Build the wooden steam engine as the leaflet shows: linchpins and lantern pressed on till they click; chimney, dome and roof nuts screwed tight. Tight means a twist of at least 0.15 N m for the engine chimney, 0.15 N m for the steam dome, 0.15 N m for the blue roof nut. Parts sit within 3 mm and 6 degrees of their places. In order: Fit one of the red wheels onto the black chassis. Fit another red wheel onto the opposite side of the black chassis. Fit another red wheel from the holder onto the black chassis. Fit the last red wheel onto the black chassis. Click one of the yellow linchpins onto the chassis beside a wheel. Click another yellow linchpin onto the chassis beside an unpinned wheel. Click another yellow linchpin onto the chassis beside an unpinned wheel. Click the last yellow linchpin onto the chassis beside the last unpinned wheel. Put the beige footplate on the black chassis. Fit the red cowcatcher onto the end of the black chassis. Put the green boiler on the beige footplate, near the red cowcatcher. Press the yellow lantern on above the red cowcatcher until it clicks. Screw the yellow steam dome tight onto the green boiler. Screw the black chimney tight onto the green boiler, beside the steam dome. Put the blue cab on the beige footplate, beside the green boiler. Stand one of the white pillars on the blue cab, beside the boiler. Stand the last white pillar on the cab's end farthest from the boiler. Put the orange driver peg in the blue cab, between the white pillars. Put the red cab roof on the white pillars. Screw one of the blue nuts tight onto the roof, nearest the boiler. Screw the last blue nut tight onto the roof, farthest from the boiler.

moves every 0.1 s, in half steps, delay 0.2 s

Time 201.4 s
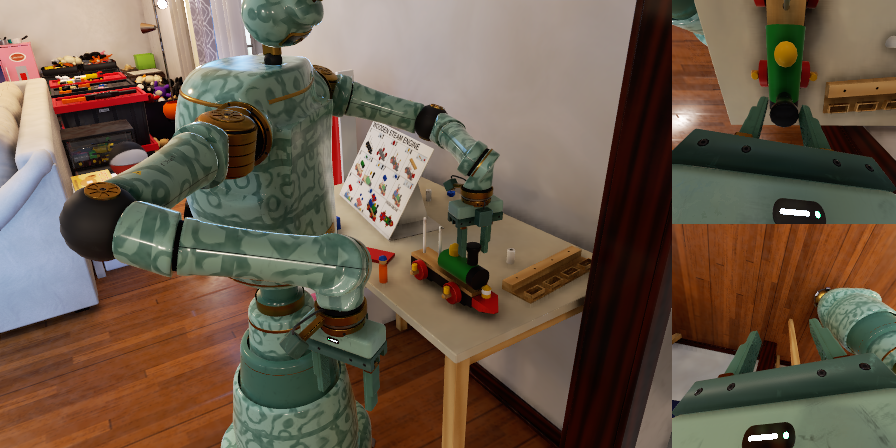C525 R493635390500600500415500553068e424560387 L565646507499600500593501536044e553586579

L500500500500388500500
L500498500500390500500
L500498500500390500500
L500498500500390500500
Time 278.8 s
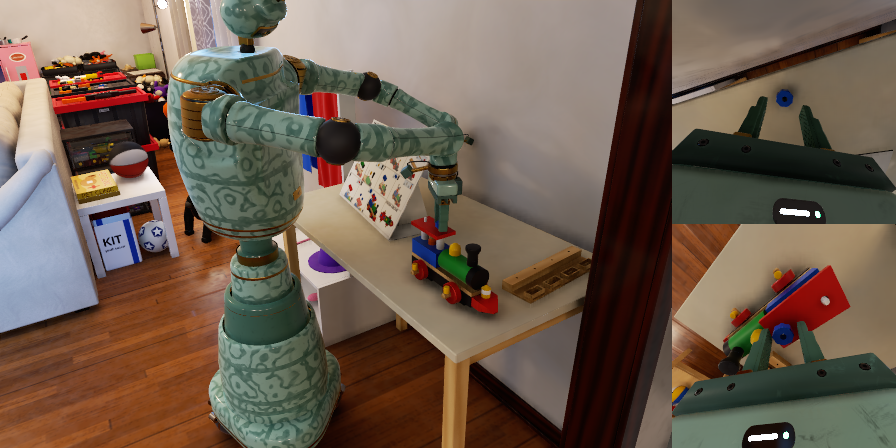C525 R553640535499600500486500599037e493571497 L586668672512599499498499400046e517579686

R498498501502390499500
R497498499500390500500
R500498500500390500500
R500498500500390500500
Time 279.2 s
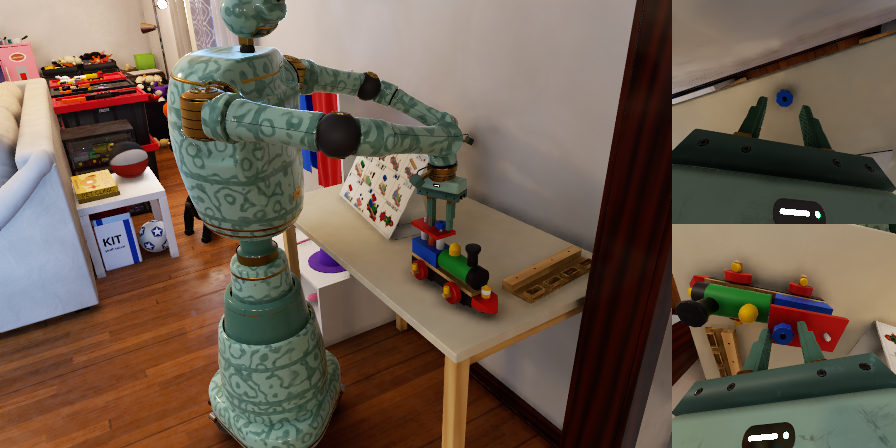C525 R553640535500600500416500555037e494568497 L586668672512599499498500400046e517579686

R497500499500390500500
R497500499500390500500
R499498498500390500500
R500498500500390500500
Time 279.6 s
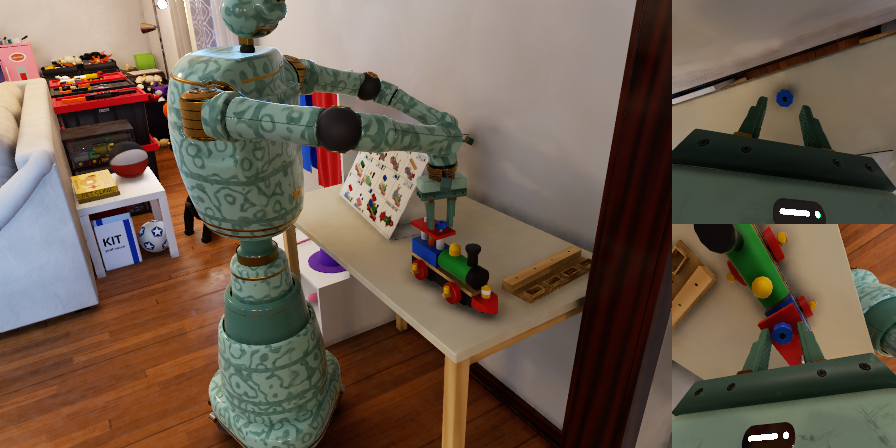C525 R553640535500600500404500473037e494565497 L586668672512599499498499400046e517579686

R500500500500398500500
R500498500500436500500
R497498499500478500463
hold
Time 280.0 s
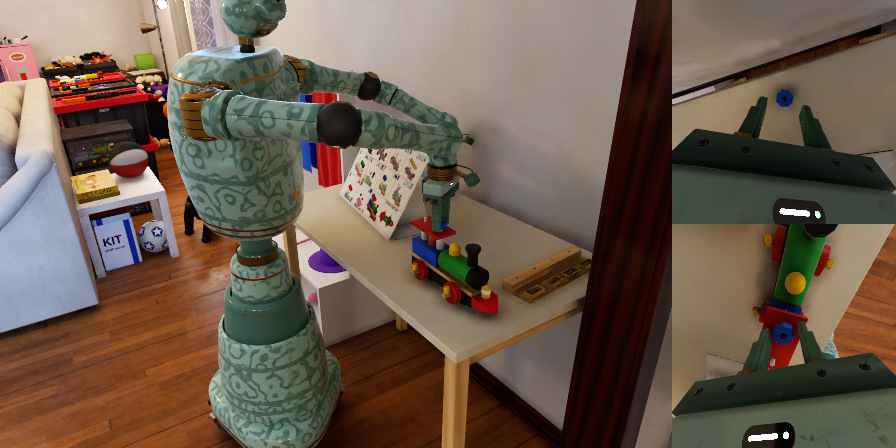C525 R553640535500600500450501414037e494563497 L586668672512599499498499400046e517579686

hold
hold
hold
hold
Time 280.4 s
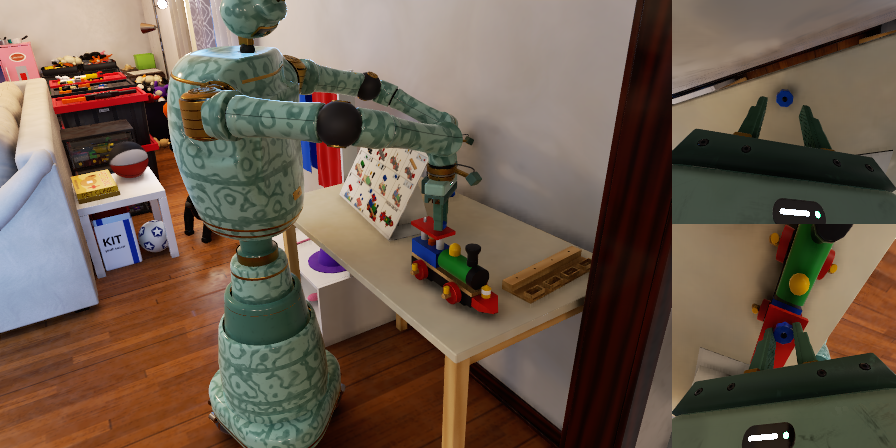C525 R553640535500600500453501412025e494563497 L586668672512599499498499400046e517579686

R500500500500546500500e500510500
R498500501500594500500
R498500501500610500500
R498500501500610500500
R498500501500610500500
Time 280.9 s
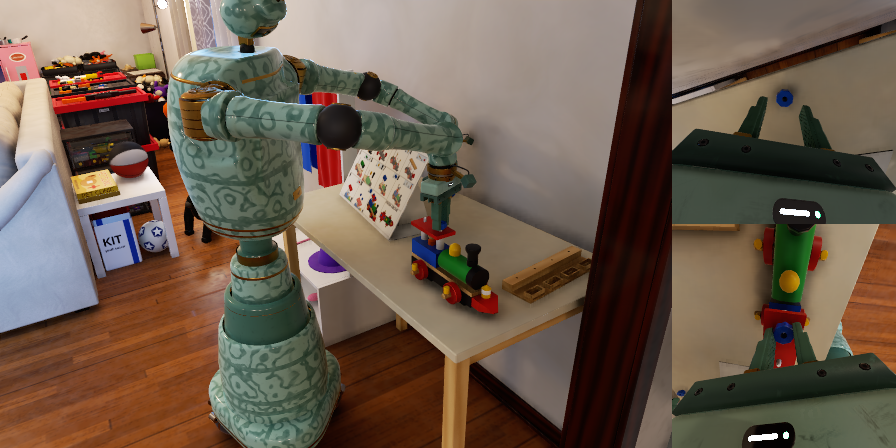C525 R553640535500600500425500433025e494564497 L586668672512599499498499400046e517579686

R498500501500610500500
R498500501500610500500
R498500501500612500500
R498500501500610500500e497520499
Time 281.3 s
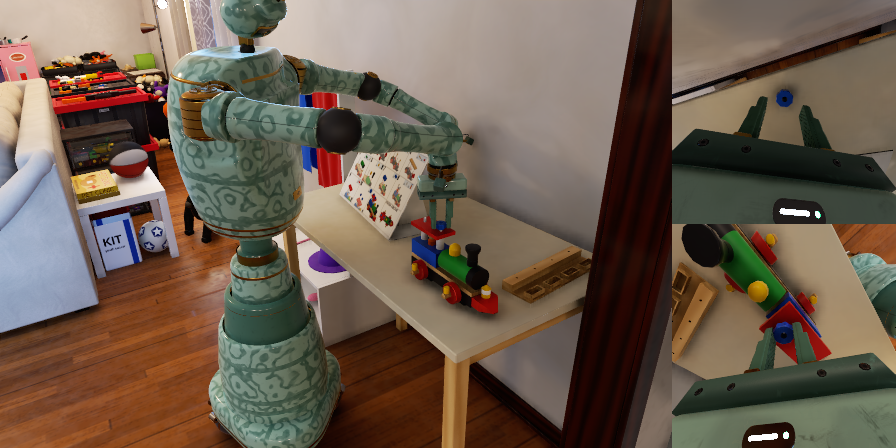C525 R553640535500600500401500511025e494566497 L586668672512599499498499400046e517579686

R498500501500610500500
R498500501500612500500
R498500501500610500500
R498500501500610500500
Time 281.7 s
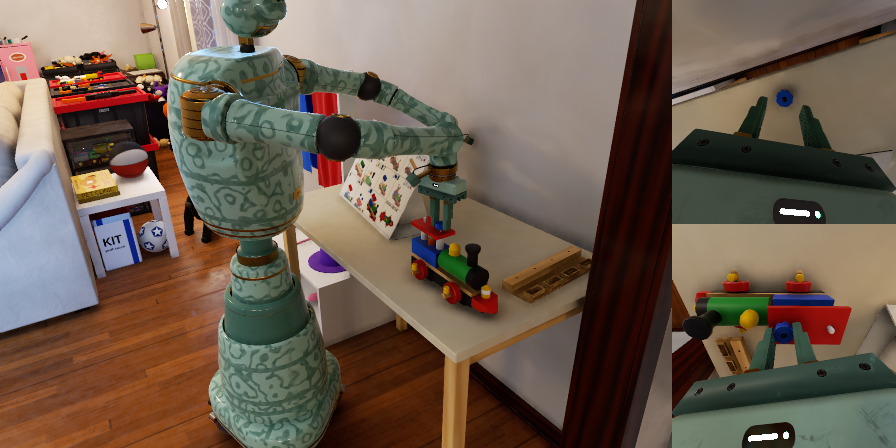C525 R553641535500600500444500583025e493569497 L586668672512599499498500400046e517579686

R498500501500610500500
R498500501500610500500
R498500501500612500500
R498500501500610500500
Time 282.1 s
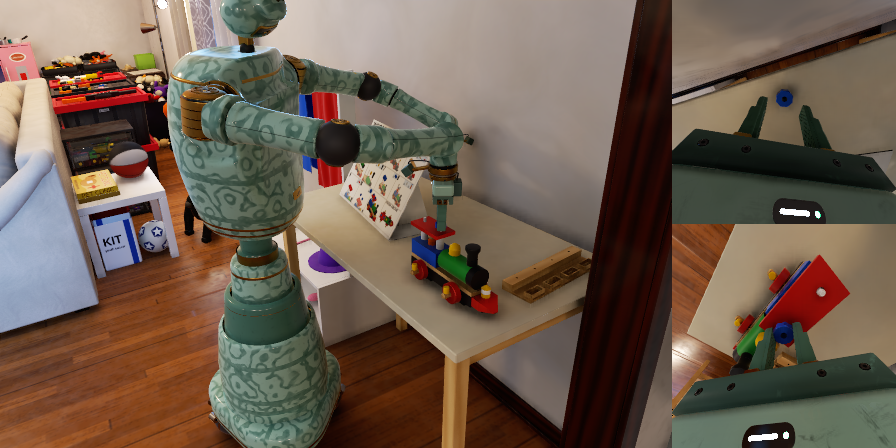C525 R553641535500600500524500597025e493572497 L586668672512599499498500400046e517579686

R498500501500610500500
R498500501500610500500
R498500501500610500500e494526501
R498500501499610498500
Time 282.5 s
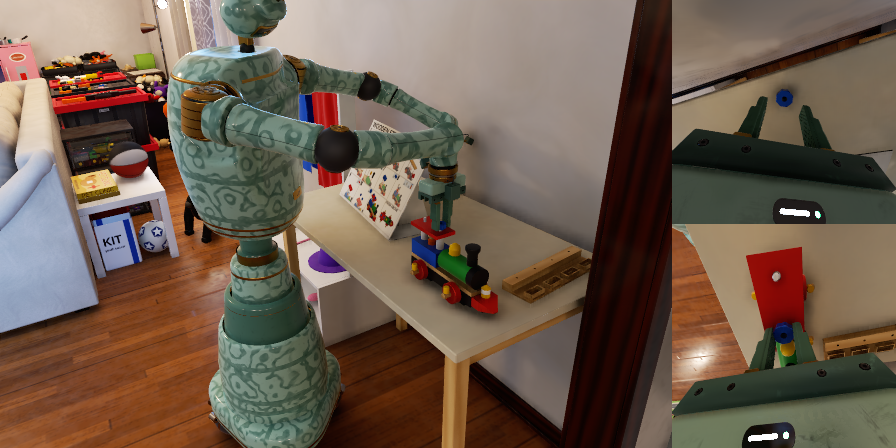C525 R553641535499600500589500545025e492575497 L586668672512599499498500400046e517579686

R500500500499610498500
R500500500500610500500
R499500503499604498500
R500500500499564498500
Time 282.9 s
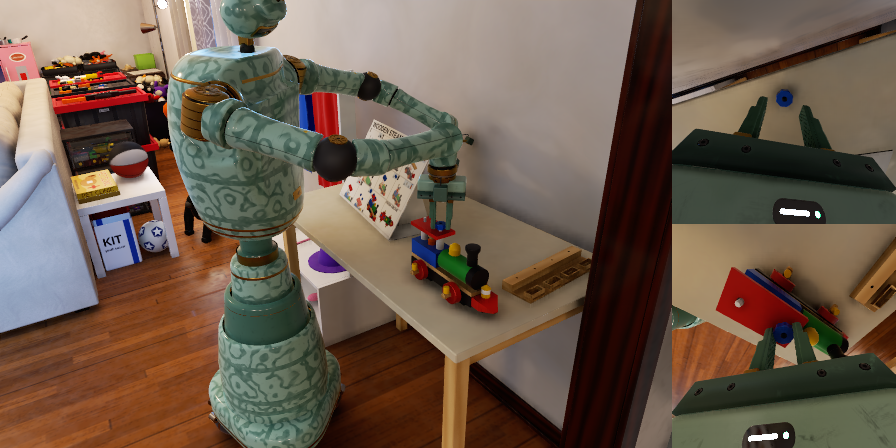C525 R553641535500600500593501463025e491580497 L586668672512599499498500400046e517579686

R500500500500520500512
hold
R500500500499500498500
hold
